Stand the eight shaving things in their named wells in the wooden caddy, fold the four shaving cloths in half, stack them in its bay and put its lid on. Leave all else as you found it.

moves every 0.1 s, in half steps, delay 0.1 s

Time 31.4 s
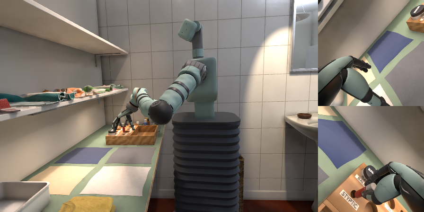C508 R435584582500600500400500505010t512528604i517550605m503551605e517556625 L451570505500600500600500491081t513510603i518411604m503410605e501538434

R502498501
hold
hold
hold
R503498502
R504498505
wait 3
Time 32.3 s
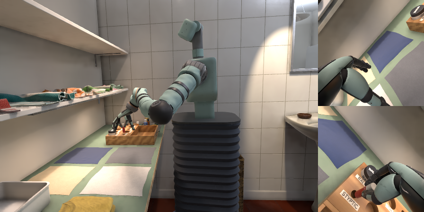C508 R435585582500600500400500505010t512528604i517550605m503551605e517556625 L451570505500600500600500491081t513510603i518411604m503410605e501538434

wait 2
R502500501
R502500501497500501500
R503500499
R502502501496500503500
R502502501
R503502502496500503500
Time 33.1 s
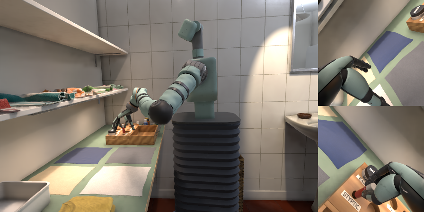C508 R435586582499600498400499505010t512528604i517550605m503551605e518556626 L451570505500600500600500491081t513510603i518411604m503410605e501538434

R503504502
R502506501
R502506501499500502500
R502506501
R503508499
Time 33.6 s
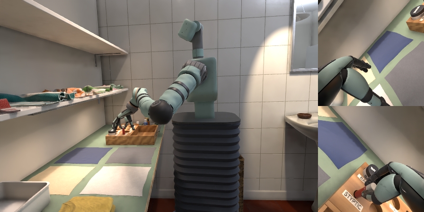C508 R435588582498600496400498505010t512528604i517550605m503551605e519557626 L451570505500600500600500491081t513510603i518411604m503410605e501538434

R503508499
R502508501
R502508501
R502506501
R503506502
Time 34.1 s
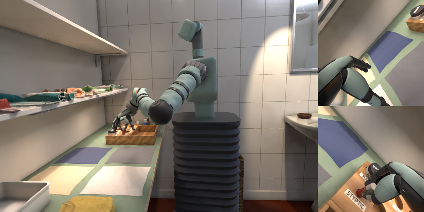C508 R435591582497600496400498505010t512528604i517550605m503551605e520558626 L451570505500600500600500491081t513510603i518411604m503410605e501538434

R503506502
R502506501
R502506501
R502504501
hold
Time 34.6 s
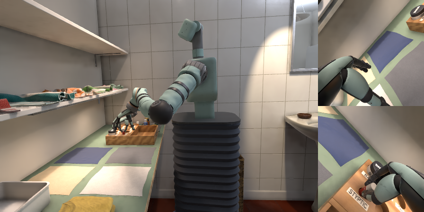C508 R435593582497600496400498505010t512528604i517550605m503551605e520558626 L451570505500600500600500491081t513510603i518411604m503410605e501538434

R502500501
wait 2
Rt500505499i500496499m500499500
Rt500501500i500500501m500499500
Rt500499500i500501500m500501500
Rt500499500i500502500m500502500
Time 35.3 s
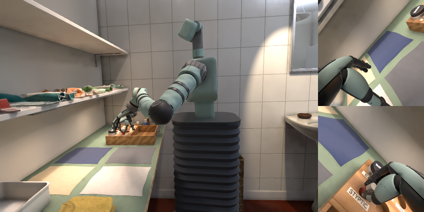C508 R435594582497600496400498505011t512527604i518550606m503552605e520558626 L451570505500600500600500491081t513510603i518411604m503410605e501538434

R503500502t500498500i500502499m500503500
Rt500497500i500503500m500503500
Rt500492500i500510500m500507500
Rt500494500i500508500
hold
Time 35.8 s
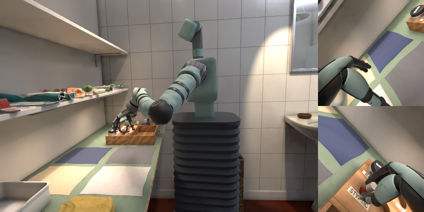C508 R435594582497600496400498505022t512522604i518556606m503557605e520558626 L451570505500600500600500491081t513510603i518411604m503410605e501538434

hold
Rt501499500
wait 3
R502488501
R502476501501500498500t500499500i500501500m500501500e489492503
R502458501504500497500e485488503
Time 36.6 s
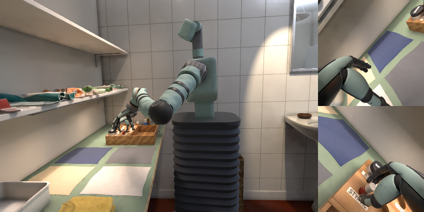C508 R435592582498600496400498505029t513519604i518560605m503560605e519557626 L451570505500600500600500491081t513510603i518411604m503410605e501538434

R503442504504500497500t500497500i500502500m500502500e484486500
R510436519504502497500e491488511
R521440539505502498500t500497501i500502500m500502500
R531462559504502497500i500502500
R537482573501504498500t500498500i500503500m500502500
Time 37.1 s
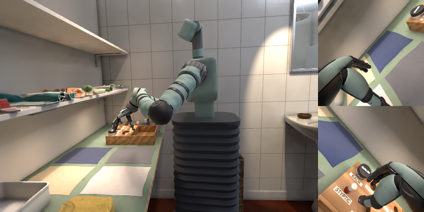C508 R438578588499600500400499506034t513516604i518562605m503563605e518555629 L451571505500600500600500491081t513510603i518411604m503410605e501538434

R538492579500506500500i500502500m500502500
R538494579t500498500i500502500m500502500
R538494576501504498500t500498500m500502500
R536494575501504498500t500497500i500502500m500502500
R538494576500504500500i500502500m500502500
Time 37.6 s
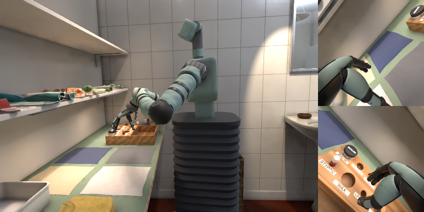C508 R448576609500600500401500510039t513513604i518565605m503565605e530556643 L451570505500600500600500491081t513510603i518411604m503410605e501538434

R538494576500506500500t500498500i500502500m500502500
R538494576t500498500i500502500m500502500
R538494576501504498500t500498500i500502500m500502500
R538494576501504498500t500497500i500503500m500502500
R538494576500504500500m500502500
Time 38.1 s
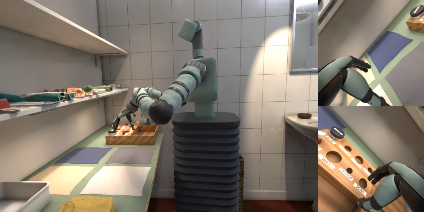C508 R459575633500600500401500514046t512510604i518568605m503568605e548551657 L451570505500600500600500491081t513510603i518411604m503410605e501538434

R538494576500506500500t500497500i500503500m500503500
R537496573
R534504567502504501500t500498500i500502500m500502500
R529514555502504501500
R518528533
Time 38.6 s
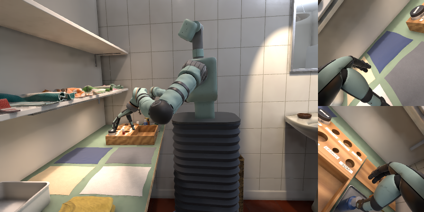C508 R467576651499600500402500518051t512507604i518571605m503571605e560547663 L451570505500600500600500491081t513510603i518411604m503410605e501538434

R508534511
R502526501
R501516498
hold
hold
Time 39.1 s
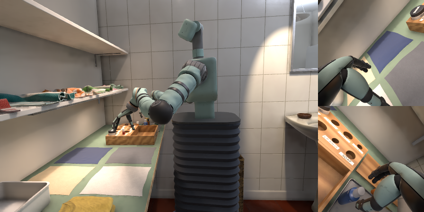C508 R468583654500600500402500519052t512507604i518572605m503571605e564548662 L451570505500600500600500491081t513510603i518411604m503410605e501538434

hold
R503498499
hold
R501500498
R501502498
R501508498
R501514498
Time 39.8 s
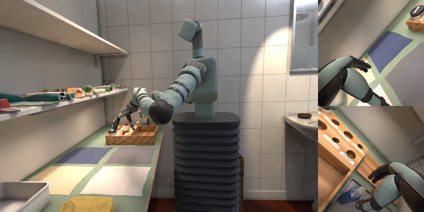C508 R469584654500600500402500519052t512507604i518572605m503571605e564549662 L451570505500600500600500491081t513510603i518411604m503410605e501538434

R501516498
R502518497t501501500i500499500
R503522499
R503522499i500500499
R503520499i500499500m500499500
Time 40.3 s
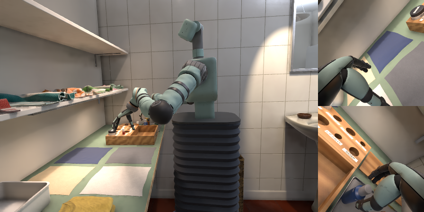C508 R468590654500600500402500519051t513508604i518571605m503572605e565551660 L451570505500600500600500491081t513510603i518411604m503410605e501538434

R503520499t500501500m501500500
R503520499m500499500
R501516498i500499500
R501512498m500499500
R501510498
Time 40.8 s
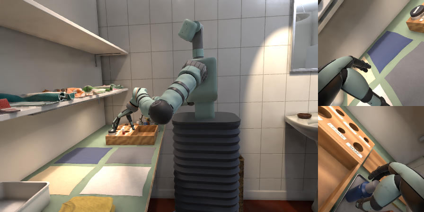C508 R469596654500600500402500519050t513508604i518570605m503571605e565553658 L451570505500600500600500491081t513510603i518411604m503410605e501538434

R503506499
R502502501
hold
hold
hold
hold
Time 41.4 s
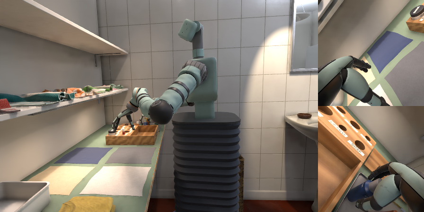C508 R468598654500600500402500519049t513508604i518570605m503570605e565554658 L451570505500600500600500491081t513510603i518411604m503410605e501538434

R501496498
R502496497
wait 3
Rt500506500i500494500m500494500
Rt500511500i500489500m500489500
Rt500512500i500488500m500488500
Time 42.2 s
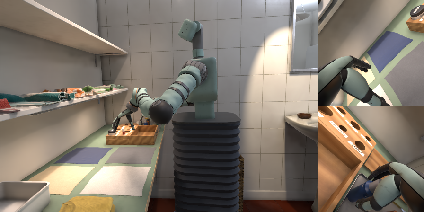C508 R468598653500600500402500519044t513511604i518567605m503568605e565554657 L451570505500600500600500491081t513510603i518411604m503410605e501538434

Rt500511500i500489500m500489500
Rt500503500i500495500m500495500
Ri500499500m500499500
Rt500508498i500496499m500498499
Rt501515496i500492497m500497498
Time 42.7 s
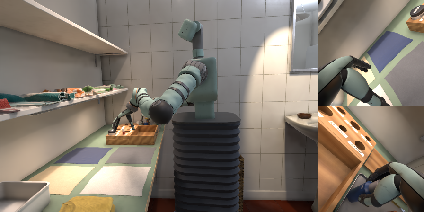C508 R468598653500600500402500519028t513518605i518558606m503558606e565554657 L451570505500600500600500491081t513510603i518411604m503410605e501538434

Rt501516496i499490497m500495498
Rt501517496i499488497m500492498
Rt501513497i499490498m500493498
Rt501511498i500492499m501494499
hold
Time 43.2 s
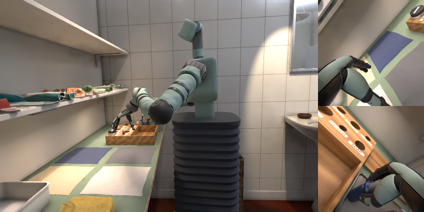C508 R468598653500600500402500519025t513520604i518557605m503558605e565554657 L451570505500600500600500491081t513510603i518411604m503410605e501538434

R501492498i500492498
R501484498t500512497m500495498
R502468501
R503450499
R501434498t501513497i499493498
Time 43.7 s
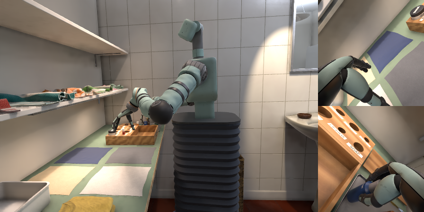C508 R468594653500600500402499519025t513519605i518556606m503558605e565553659 L451570505500600500600500491081t513510603i518411604m503410605e501538434

R501422498t501515496i499492497
R493424492t501517496i499491497m501494498
R477436476i499490497
R462458461498496499500
R450480449
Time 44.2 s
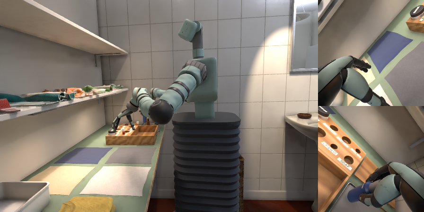C508 R465575650499600500402499518025t513519604i518556605m504558605e557546663 L451570506500600500600500491081t513510603i518411604m503410605e501538434

R443492443500496500500e431518471
R442496440500494500500
R445498442500494500500
R445496442499494502500
R445496442501496503500
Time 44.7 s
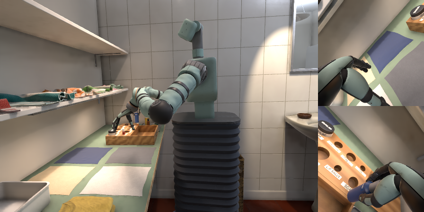C508 R449575634501600500401501513025t513519604i518556605m504558605e538549655 L451570505500600500600500491081t513510603i518411604m503410605e501538434

R445496442502496501500
R444496444500494500500
R444498441499494502500
R445498442499496502500
R445496442499496502500
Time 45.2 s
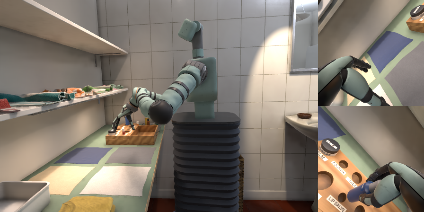C508 R433575618501600500400501508025t513519604i518556605m504558605e520548643 L451570505500600500600500491081t513510603i518411604m503410605e501538434

R448498446501496503500
R452504450501496503500
R459508459
R469514469499498502500
R481514480
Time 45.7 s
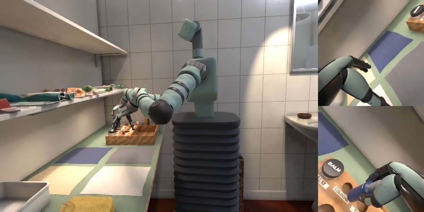C508 R420576605501600500400500505025t513519604i518556605m504558605e510545633 L451570505500600500600500491081t513510603i518411604m503410605e501538434

R490510490
R496504495
hold
hold
hold
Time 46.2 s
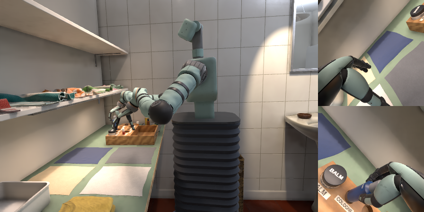C508 R416579601500600500400500505025t513519604i518556605m504558605e508545629 L451570505500600500600500491081t513510603i518411604m503410605e501538434

hold
hold
R503496502t502517496
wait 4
R502498501
R502500501
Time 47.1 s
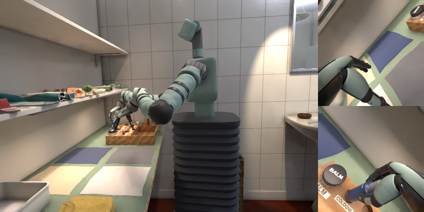C508 R416579602500600500400500505025t514520605i518557605m504558605e508545630 L451570505500600500600500491081t513510603i518411604m503410605e501538434

R502502501
R503506499
R503508499
R502506501
R502506501
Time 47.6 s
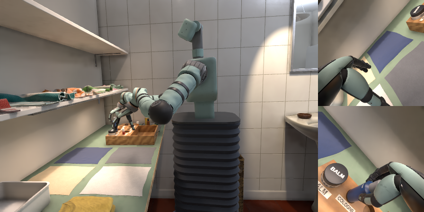C508 R416582601500600500400500505025t514520605i518557605m504558605e508545629 L451570505500600500600500491081t513510603i518411604m503410605e501538434

R502508501
R503508502
R503506502
R502506501
R503508499
